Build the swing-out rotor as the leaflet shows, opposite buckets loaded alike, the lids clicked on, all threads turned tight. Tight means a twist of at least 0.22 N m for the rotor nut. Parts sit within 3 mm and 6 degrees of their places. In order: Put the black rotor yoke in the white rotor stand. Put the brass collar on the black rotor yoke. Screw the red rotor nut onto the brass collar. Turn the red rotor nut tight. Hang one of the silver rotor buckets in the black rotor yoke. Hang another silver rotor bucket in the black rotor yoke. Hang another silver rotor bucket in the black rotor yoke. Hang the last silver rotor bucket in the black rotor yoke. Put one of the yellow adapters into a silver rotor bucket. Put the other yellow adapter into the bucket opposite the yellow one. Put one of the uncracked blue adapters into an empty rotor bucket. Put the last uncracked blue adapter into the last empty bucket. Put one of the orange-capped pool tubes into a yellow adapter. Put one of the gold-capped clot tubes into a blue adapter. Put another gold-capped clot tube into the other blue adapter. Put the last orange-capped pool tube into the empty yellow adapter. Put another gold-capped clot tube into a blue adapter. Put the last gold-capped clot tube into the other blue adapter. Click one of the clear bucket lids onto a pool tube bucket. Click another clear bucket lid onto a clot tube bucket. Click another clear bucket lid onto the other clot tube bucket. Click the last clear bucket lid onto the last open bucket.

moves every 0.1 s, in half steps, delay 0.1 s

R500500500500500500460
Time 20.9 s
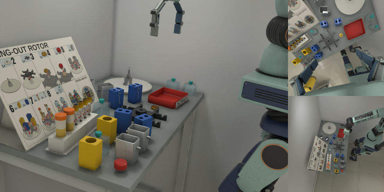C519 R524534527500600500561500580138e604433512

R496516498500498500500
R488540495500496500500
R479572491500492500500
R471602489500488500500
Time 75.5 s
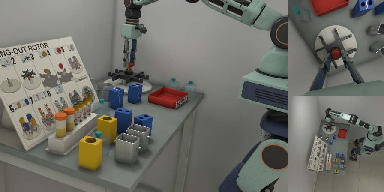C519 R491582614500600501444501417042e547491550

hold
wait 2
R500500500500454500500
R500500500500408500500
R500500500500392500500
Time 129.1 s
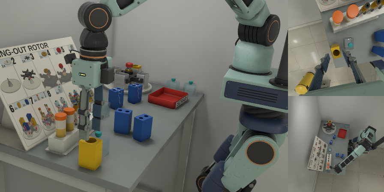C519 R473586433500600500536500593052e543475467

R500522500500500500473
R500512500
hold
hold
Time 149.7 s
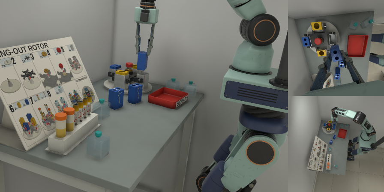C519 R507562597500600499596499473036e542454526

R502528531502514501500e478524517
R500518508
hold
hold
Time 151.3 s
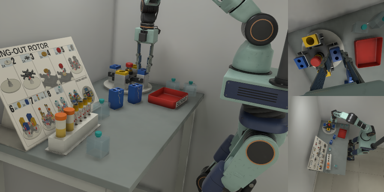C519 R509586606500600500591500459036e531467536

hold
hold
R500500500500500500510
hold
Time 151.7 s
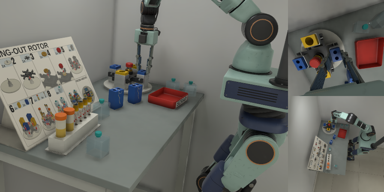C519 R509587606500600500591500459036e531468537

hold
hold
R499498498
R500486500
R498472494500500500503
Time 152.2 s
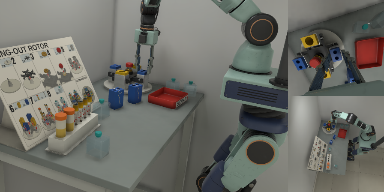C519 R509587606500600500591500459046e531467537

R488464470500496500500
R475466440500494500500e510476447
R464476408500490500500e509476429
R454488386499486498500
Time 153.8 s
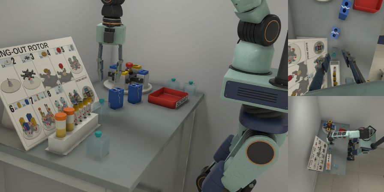C519 R474575520500600501600500492049e542460487

R452494380498486501500e498530455
R452494378498486501500
R451494376498486501500
R452496380498486501500
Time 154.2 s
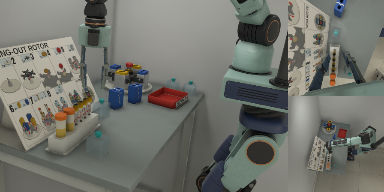C519 R464573493501600501600499503049e542467477

R455500388498488501500
R460506399499488502500
R472518429499492502500
R483526461498496501500
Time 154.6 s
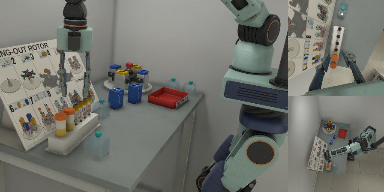C519 R454573469501600501599499513049e538477471

R492518486498498501500
hold
hold
hold
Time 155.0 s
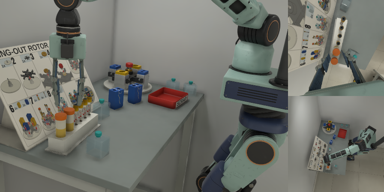C519 R452577463500600501599499515049e536482470

hold
hold
R501522502
R501542502e499518490
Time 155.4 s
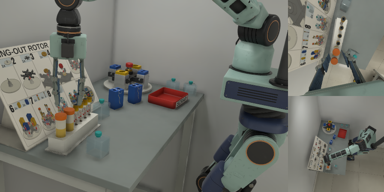C519 R452577463500600500599500515049e536481470

R502544501
R502530499501500502478
R500514500
R500504500500500500500
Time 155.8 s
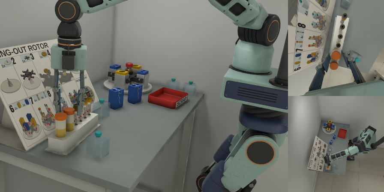C519 R452585464500600500599500515043e535485468

R500500500
hold
hold
R500496500
R500480500
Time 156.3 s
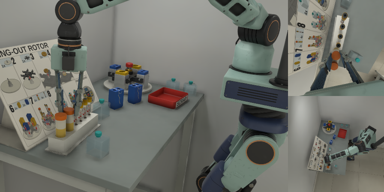C519 R452585464500600500599500515031e535485468

R498460501
R500440500
R500424500
R501406502
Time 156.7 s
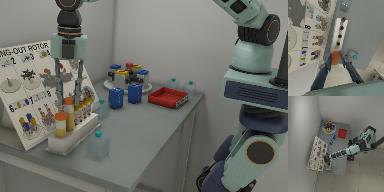C519 R452575464500600500599500515031e536481469

R502390508
R505380519
R509380533e517458524
R513390548e518458526
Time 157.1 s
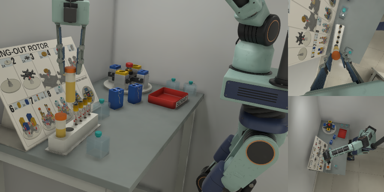C519 R453550467499600500599501515031e540472474

R518400566e519454532
R522416587
R528436602
R531462614
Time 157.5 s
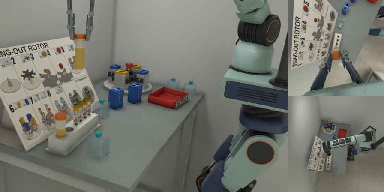C519 R457530483499600500599501515031e545461481

R532482618
R533498620
R534508621e513476534
R534518621e507482533
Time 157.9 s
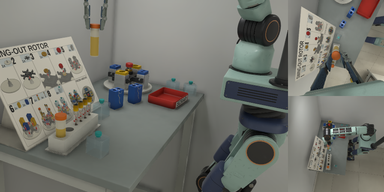C519 R464527509500600500599500515031e550452490

R533522620e504486536
R532524618502498499500e498490538
R533524620e494494539
R535524619e490498540
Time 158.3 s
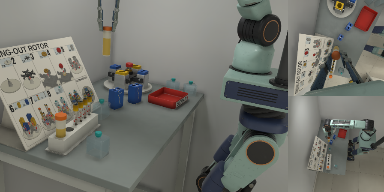C519 R472532535500600500599500516031e551448498

R534524617
R532524618
R533524620
R532524618
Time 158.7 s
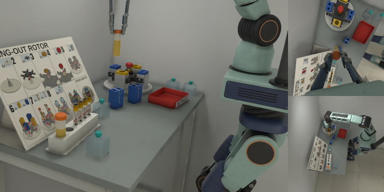C519 R479537562500600500599500516031e548449508

R533524620
R533524620e472524557
R533526620e471528562
R533526620e475530569
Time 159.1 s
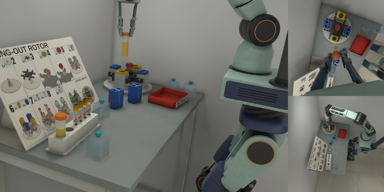C519 R487543588501600500599500516031e543452521

R533524620e481532574
R533524620e484536579
R534526617e487540582
R531534604e490544575
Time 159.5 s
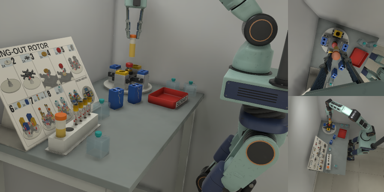C519 R494549615501600500599499516031e538460538

R524542589502498499500
R515544554
R506538521
R501520504
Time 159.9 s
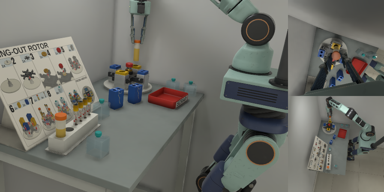C519 R499558631501600499599499517031e536470553

hold
R500500500
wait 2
R500508500499500502500
R502516499499500504500
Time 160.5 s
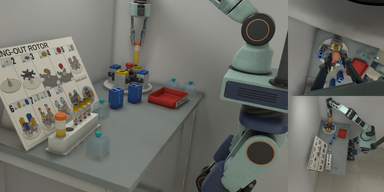C519 R499559631501600500599499517031e535471553

R502524499
R499530498
R498546501
R500558500
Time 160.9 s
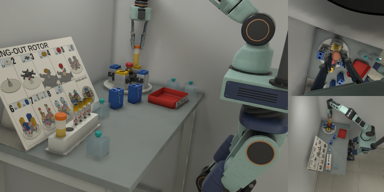C519 R499564631499600500599501517031e535471554

R500560500
R500554500
R500540500
R500524500
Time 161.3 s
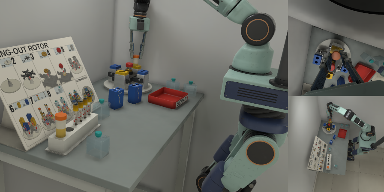C519 R499577631499600500599501517031e533476556

hold
hold
R500500500
hold
R500500500500500500511
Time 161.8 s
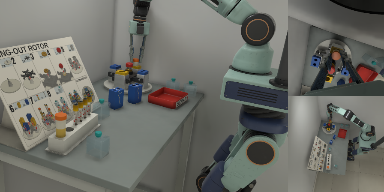C519 R499580631499600500599501517031e532477556

hold
hold
hold
R500496500
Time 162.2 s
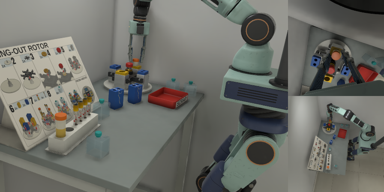C519 R499580631499600500599501517042e532477556

R500478500
R499460496500500500490
R492458471500502500500e499474467
R483466438
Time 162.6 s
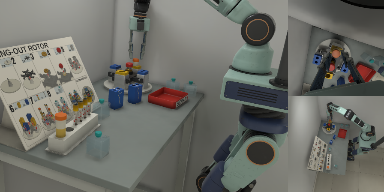C519 R499575630499600500599501516035e533475555

R473480408500502500500
R469492388499504498500
R468500378499504498500
R466502377499504498500
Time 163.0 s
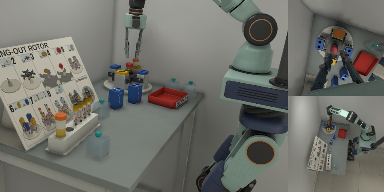C519 R493571609499600500599501514032e533467541

R466500379499504498500e502478416
R466500377e504482418
R466500379500504500500e508486425
R466500379e511488428
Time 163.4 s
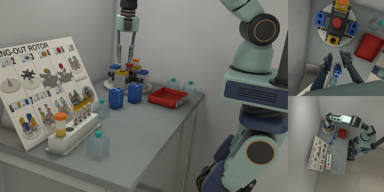C519 R485571582499600501599501512032e534461522

R466500377498504499500e512492432
R467500380498504499500e512496437
R466500377498504499500
R466500377
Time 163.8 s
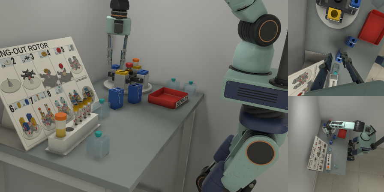C519 R478571554500600501600500508032e537459506

R466502379500504500500
R467502380
R466500379498504501500e509516442
R465500375
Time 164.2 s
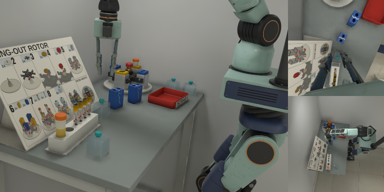C519 R471571527500600501600500506032e540460493

R466500379500504500500
R466502379
R468508384498502501500
R471514396498504501500
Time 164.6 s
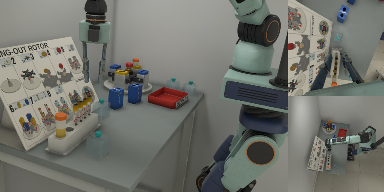C519 R463572500500600501600500503032e541465481

R481522431
R492526465
R497518488
hold
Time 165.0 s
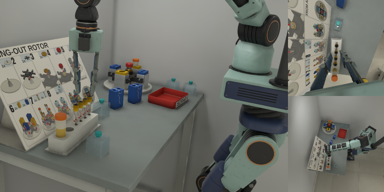C519 R460576487500600501600500501032e540471475

hold
hold
hold
R500524500e493514491
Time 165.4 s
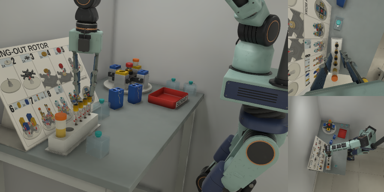C519 R460577487500600500600500501032e540471475

R502546501
R502546501499500498500
R501532502500500500478
R500516500
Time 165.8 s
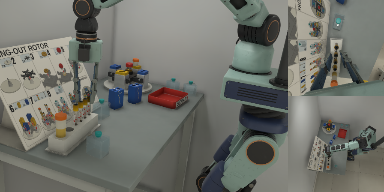C519 R460585488500600500600500501032e538475474

R501506498500500500500
hold
hold
hold
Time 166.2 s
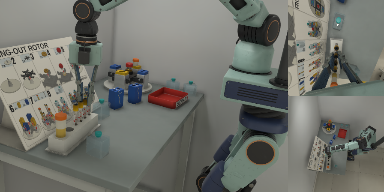C519 R460586487500600500600500501015e537476473

R500496500500500500495
R500478500
R500456500
R500440500
R504434501
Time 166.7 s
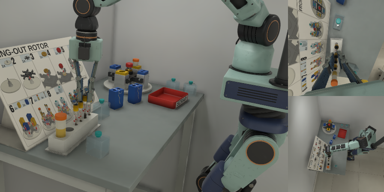C519 R460581487500600500600500501015e538473474

R527444499
R552460507
R555472541e539456508
R541478582e521464525
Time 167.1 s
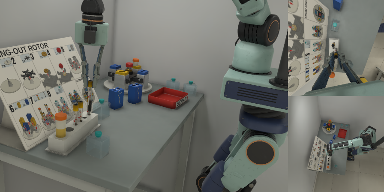C519 R466569488500600500600500501015e546464475

R522484610e497474542
R504486621e480486549
R495488626e471496554
R491490627e469502554
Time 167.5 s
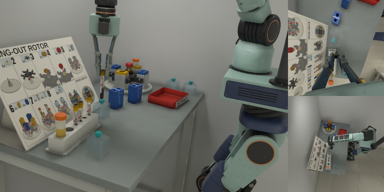C519 R471565509500600500600500501015e547458483

R491490627500502500500
R491490625
R491490625
R493490624502502501500
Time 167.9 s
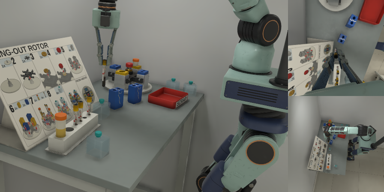C519 R470563537501600499600499500015e539459497

R495490626
R497490623e470526564
R497490625
R501492624
